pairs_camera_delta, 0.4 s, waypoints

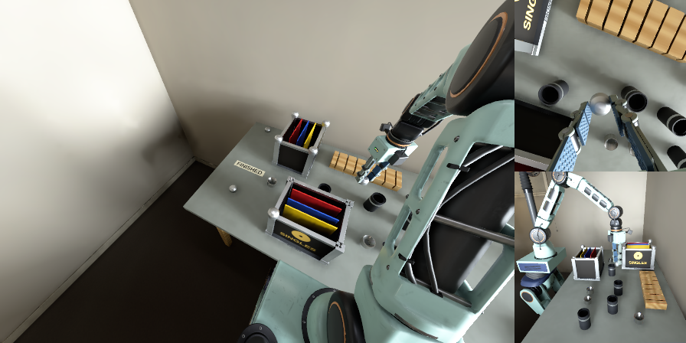R 411 19 647, 1 60 80, 99 -12 8, 35. Base. Head 28 52. Camera 698, 0 -62 -79

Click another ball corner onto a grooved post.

position x=-66 y=+28 z=-76 rotation rx=-0.5 ry=+13.7 rz=+18.5 grip=-35 | base forward=+0 left=+0 turn_left=+0.0
